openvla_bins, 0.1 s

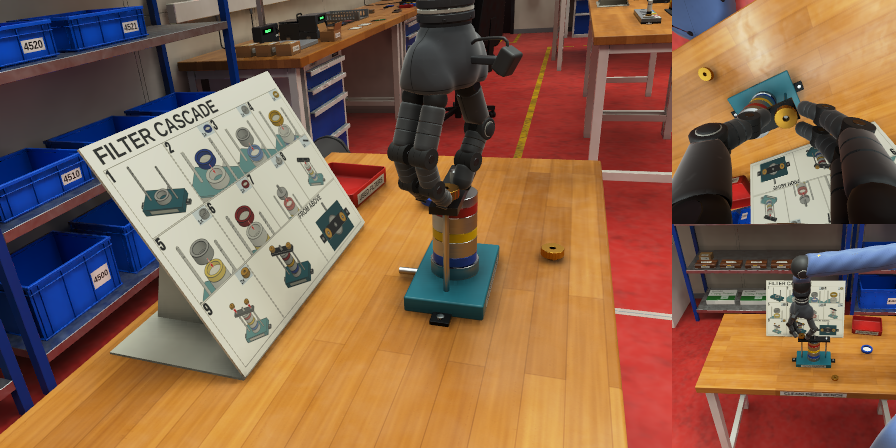R 131 -51 676, 9 91 41, -75 34 -57, 33, tips 0 -29 177, 15 27 178, -15 27 178. Base. Camera 1254, -9 -91 -41

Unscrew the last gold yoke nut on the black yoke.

128 128 128 130 151 138 56 128 128 128 128 128 128 128 128 128 128 128 128
